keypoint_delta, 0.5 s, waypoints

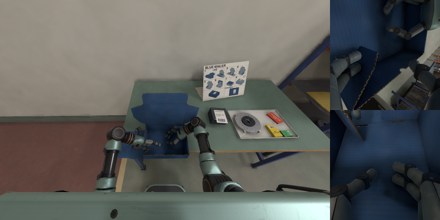R 23 718 316, -73 68 -10, -6 8 99, 25, tips 0 -22 145, 12 21 147, -12 20 145. L -69 653 243, 71 70 1, 70 -71 -11, 80, tips 0 50 145, 12 -47 146, -12 -49 147. Base. Head 0 52. Camera 1545, 0 78 62, 100 0 0

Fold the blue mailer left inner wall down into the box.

R499513500503499479502505512t500499500i500500500m500531505 L511507501504485499520488469t500501500i500499500m500501500 B500500500 E499500
